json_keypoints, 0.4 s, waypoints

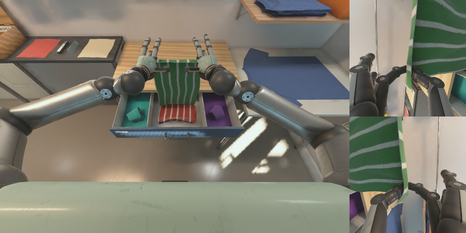R 660 -105 1086, 94 20 -28, 29 1 96, 0, tips 0 -8 142, 23 78 145, 0 4 143, -23 87 141. L 660 88 1083, 94 -20 -29, -30 0 -96, 0, tips 0 7 142, 23 -78 145, 0 -5 144, -23 -78 145. Base. Head 0 57. Camera 125 0 1450, 54 0 -84, 0 -100 0
{"right": {"points": [547.0, -129.5, 1120.3, 656.6, -105.2, 1076.9, 662.4, -105.0, 1096.0], "thumb": [0.0, -8.3, 142.0], "index": [23.0, 77.6, 145.0], "middle": [0.0, 3.9, 142.8], "ring": [-23.0, 87.2, 141.3]}, "left": {"points": [547.7, 112.8, 1118.2, 656.9, 88.3, 1073.8, 662.9, 88.3, 1092.9], "thumb": [0.0, 7.5, 142.1], "index": [23.0, -77.5, 145.5], "middle": [0.0, -4.7, 144.3], "ring": [-23.0, -77.9, 144.7]}, "base": [0.0, 0.0, 0.000], "head": [0.001, 1.002]}

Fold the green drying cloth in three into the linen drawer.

{"right": {"points": [548.6, -129.8, 1129.1, 658.3, -105.4, 1085.9, 664.0, -105.2, 1105.0], "thumb": [0.0, 14.6, 128.1], "index": [23.0, 78.4, 144.9], "middle": [0.0, -28.2, 120.1], "ring": [-23.0, 88.6, 140.6]}, "left": {"points": [548.7, 112.7, 1128.0, 658.0, 88.2, 1083.8, 663.9, 88.3, 1102.9], "thumb": [0.0, -16.7, 127.3], "middle": [0.0, 30.9, 117.5]}, "base": [-0.3, 0.1, 0.000], "head": [0.001, 1.000]}
